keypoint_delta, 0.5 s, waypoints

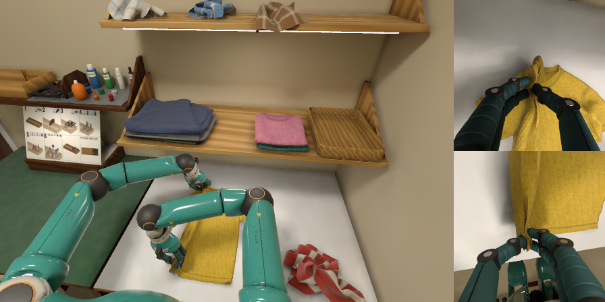R -179 761 396, 16 99 -3, 98 -17 -14, 0, tips 0 -11 145, 12 4 147, -12 4 146. L -119 753 739, 17 91 39, 98 -12 -13, 0, tips 0 11 146, 12 -6 148, -12 -6 147. Base. Camera 1601, -1 60 80, 100 1 0

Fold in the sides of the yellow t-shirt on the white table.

R514469498527497495526492495t500528484i500478488m500479488 L518471478531470534541475532t500469481i500527485m500524487 B500500500
